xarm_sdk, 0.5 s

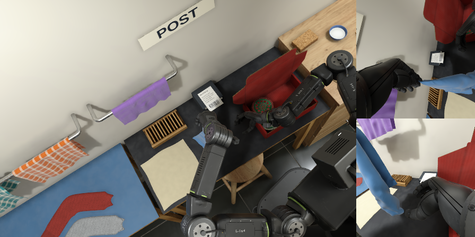R 455 30 157, 10 76 -64, 99 -14 0, 41, tips 13 13 104, 17 66 105, 3 66 105, -11 67 102, -23 68 92. L 512 157 352, 30 30 -91, -71 70 0, 0, tips 11 -39 104, 19 -43 106, 2 -42 106, -11 -38 102, -24 -40 92. Base. Camera 138 340 1502, 38 -10 -92, -67 -72 -19
right.set_servo_cartesian([454.5, 29.5, 156.7, -179.8, -50.0, 81.9])
right.set_gripper_position(428)
right.move_thumb(12.6, 12.8, 104.3)
right.move_index(17.4, 65.9, 105.2)
right.move_middle(3.5, 66.0, 105.3)
right.move_ring(-10.8, 66.6, 101.8)
right.move_little(-23.3, 68.0, 91.6)
left.set_servo_cartesian([512.1, 157.1, 352.3, -179.8, 25.0, -134.7])
left.set_gripper_position(0)
left.move_thumb(10.7, -39.4, 104.5)
left.move_index(19.4, -43.4, 106.0)
left.move_middle(2.1, -41.6, 106.5)
left.move_ring(-10.8, -38.0, 102.4)
left.move_little(-23.5, -40.1, 92.0)
base.move(0.0, 0.0, 0.0)

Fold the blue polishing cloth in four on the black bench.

right.set_servo_cartesian([454.5, 29.6, 156.7, -179.8, -50.0, 81.9])
right.set_gripper_position(427)
right.move_thumb(12.5, 12.6, 104.3)
right.move_index(17.9, 66.1, 105.4)
right.move_middle(3.5, 66.5, 105.1)
right.move_ring(-10.8, 66.4, 101.8)
right.move_little(-23.2, 68.3, 91.6)
left.move_thumb(15.4, -64.0, 93.2)
left.move_index(16.3, -26.4, 98.8)
left.move_middle(4.0, -33.9, 102.5)
left.move_ring(-10.7, -38.8, 102.3)
left.move_little(-23.4, -40.3, 91.9)
